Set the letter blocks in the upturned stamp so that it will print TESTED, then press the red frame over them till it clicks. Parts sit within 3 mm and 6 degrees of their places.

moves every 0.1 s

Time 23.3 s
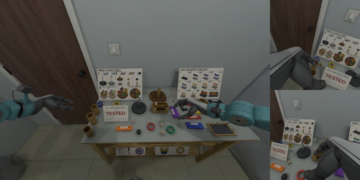C541 R559599322433574499499500600034t515513625i515580625m506544574e635538247 L424583321569566528556474422033t515487624i515420625m506456575e378581229

hold
hold
hold
hold
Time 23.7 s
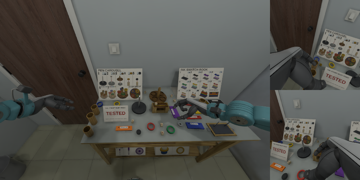C541 R558599322433574499498500600034t515513625i515580625m506544574e635538247 L424583321569566528556474422033t515487624i515420625m506456575e378581229

B501498497
B504493489
B508487478
B513480466
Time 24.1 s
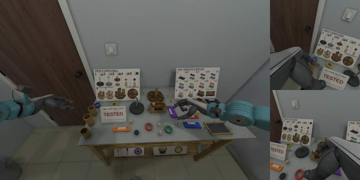C541 R559599322433575499498500600034t515513625i515580625m506544574e637538246 L424583321570566528556474422033t515487624i515420625m506456575e380581232

B517473455
B520467446
B522462438
B524458431
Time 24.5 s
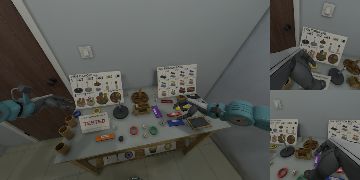C541 R559599322433574499498500600034t515513625i515580625m506544574e636538247 L424583321570566528556474422033t515487624i515420625m506456575e378581229

B526455427
B527454424
B527453424
B526454425
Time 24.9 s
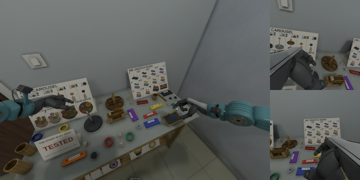C541 R559599322433574499498500600034t515513625i515580625m506544574e636538246 L424583321569566528556474422033t515487624i515420625m506456575e378581229

B525456428
R500500499 B523459432
B521463438
B519468447
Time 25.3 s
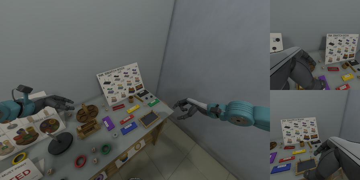C541 R558599322433574499498500600034t515513625i515580625m506544574e635538246 L424583321569566528556474422033t515487624i515420625m506456575e378581229

B516474457
B512481467
B508488478
B504494490
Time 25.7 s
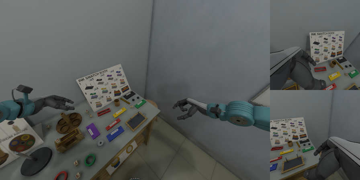C541 R558600322433574499498500600034t515513625i515580625m506544574e635538247 L424583321569566528557474422033t515487624i515420625m506456575e377581229

hold
hold
hold
hold
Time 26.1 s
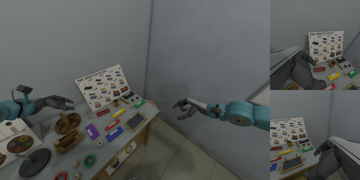C541 R559599322433574499498500600034t515513625i515580625m506544574e636538247 L424583321569566528556474422033t515487624i515420625m506456575e378581229

hold
L495510507500501503500
L489521515500501505500
L484531523499502508500
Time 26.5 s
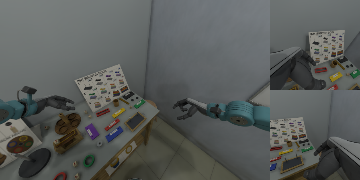C541 R559599322433574499498500600034t515513625i515580625m506544574e635538247 L422587324567569527557476421033t515487624i515420625m506456575e378581230

L481537527499502510500
L479540529499503510500
L479541529500503510500
L479542530500503511500
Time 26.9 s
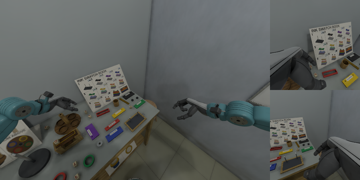C541 R559599322433574499498500600034t515513625i515580625m506544574e635538247 L413604336558578524556483419033t515487624i515420625m506456575e379582236

L479542530500502512500
L479542530500502511500
L479542530500502511500
L480543530500503511500
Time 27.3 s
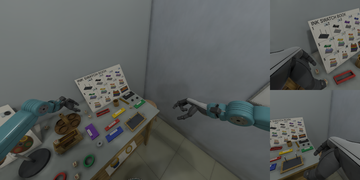C541 R559599322433574499498500600034t515513625i515580625m506544574e635538247 L405620346548585521555490417034t515487624i515420625m506456575e384586245

L481542528500503511500
L484539524500502510500
L488535518500501509500
L494530510501501506500
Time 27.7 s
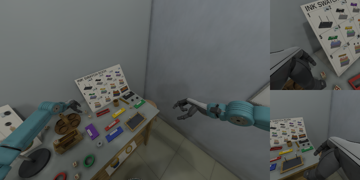C541 R559599322433574499498500600034t515513625i515580625m506544574e636538247 L397637357536592519552497415034t515487624i515420625m506456575e391590255

L498524504
L500514501
hold
hold
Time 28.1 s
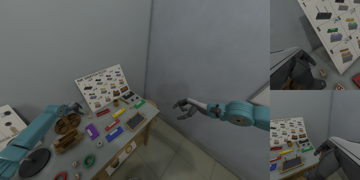C541 R559599322433574499498500600034t515513625i515580625m506544574e636538247 L395645359532593519552500414034t515487624i515420625m506456575e394591256

hold
L502508505t500497500i500503500
L503517509t500495500i500505500
L504520510t500495500i500505500
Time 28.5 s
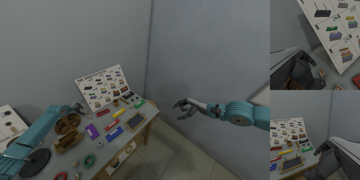C541 R559599322433574499498500600034t515513625i515580625m506544574e636538247 L396649361532593519552500414030t515484624i515422625m506456575e396592259

L503518509t500496500i500505500
L502516506500500501500t500496500i500505500
L502513505t500496500i500505500
Lt500496500i500505500
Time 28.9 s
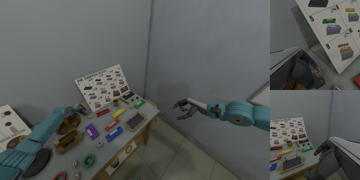C541 R559599322433574499498500600034t515513625i515580625m506544574e635538247 L397655364532593519552500414022t515480625i515428625m506456575e401593264

L500502501t500496500i500505500
Lt500496500i500505500
Lt500495500i500505500
Lt499495500i500505500
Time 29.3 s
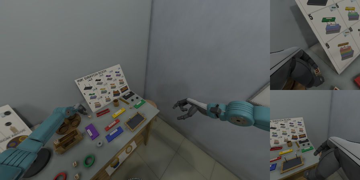C541 R559599322433574499498500600034t515513625i515580625m506544574e635538247 L397656364532593520552500414015t516475625i515434626m506456575e401593264

Lt499495500i500505500
Lt500495500i501506500
Lt500499500i500502500
Lt501495498i501505498m500500499
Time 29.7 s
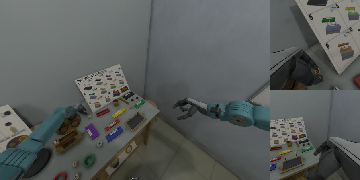C541 R559599322433574499498500600034t515513625i515580625m506544574e635538247 L397656364532593520552500414010t515471625i516437626m506456575e401593264

Lt501490497i501510497m500500497
Lt501486496i502513496
Lm500500497
L500499500i502513496m500500497
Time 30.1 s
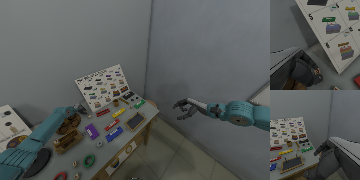C541 R559599322433574499498500600034t515513625i515580625m506544574e635538247 L397656364532593520552500414008t515471624i516439625m506456572e401593264

L500493500m500500497
L500485500t502486496m500500497
L500477499
L501471497m500500497
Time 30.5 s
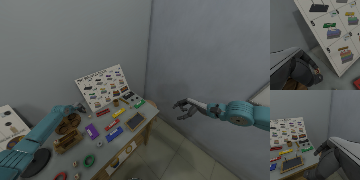C541 R559599322433574499498500600034t515513625i515580625m506544574e635538247 L397650364532593520552500415008t515470624i516439625m506456568e399592262

L503465492502500501500
L505462486504500502500m500500497
L506459479505500503500
L508458475505500503500m500500497e478493469
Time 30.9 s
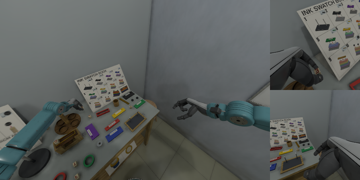C541 R559599322433574499498500600034t515513625i515580625m506544574e635538247 L399635358529593524552506415008t515470624i516439626m506456565e392591253

L508462476505500503500
L507470480504501502500
L504483488502501501500
hold
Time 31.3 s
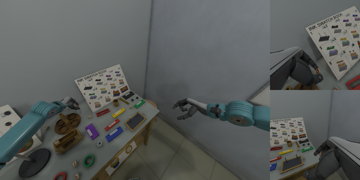C541 R558599322433574499498500600034t515513625i515580625m506544574e635538247 L401622351525592530551513415008t515470624i516439626m506456563e386589244

hold
hold
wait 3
L499500500
hold
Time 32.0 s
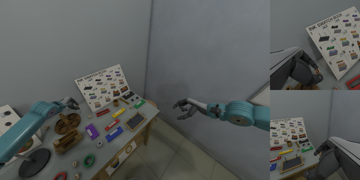C541 R559599322433574499498500600034t515513625i515580625m506544574e635538247 L401622350526592530551513415008t515470624i516439626m506456563e386588244

hold
hold
B497499505
B491495519
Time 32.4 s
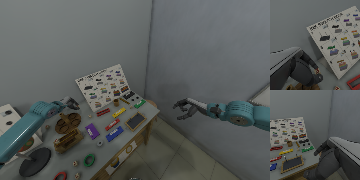C541 R559600322433574499498500600034t515513625i515580625m506544574e636538246 L401622350526592529551513415008t515470624i516439626m506456563e386588245

L500500499 B484488537
B478483550
B476482555
B478484551
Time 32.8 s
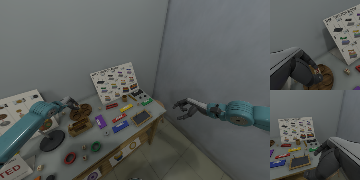C541 R558599322433574499498500600034t515513625i515580625m506544574e635538246 L401622350526592530551513415008t515470624i516439626m506456563e385588248

B483488538
B491494520
hold
hold
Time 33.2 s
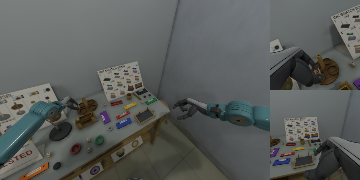C541 R558599322433574499498500600034t515513625i515580625m506544574e635538247 L401622350526592530551513415008t515470624i516439626m506456563e385588244

hold
hold
hold
hold
